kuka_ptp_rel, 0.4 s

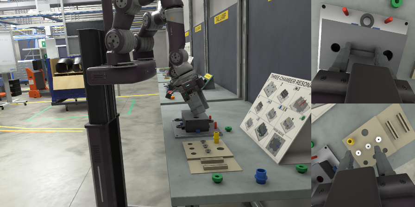R joints 12 19 45 113 1 -21 -1, 406 -265 171, 40 -9 -91, -20 -98 1, 50. L joints -45 50 23 113 48 -26 10, 354 0 94, 38 9 -92, 21 -98 0, 54. Torso joints 883. Base. Camera 443 -1249 410, -22 95 -21, 98 21 -7

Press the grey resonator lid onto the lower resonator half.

R: PTP_REL {A1 0.00, A2 0.09, A3 -0.05, A4 -0.11, A5 0.01, A6 0.10, A7 0.00}
L: PTP_REL {A1 0.02, A2 0.59, A3 0.05, A4 -0.59, A5 -0.09, A6 -0.01, A7 0.07}
L: GRIP(44.1)
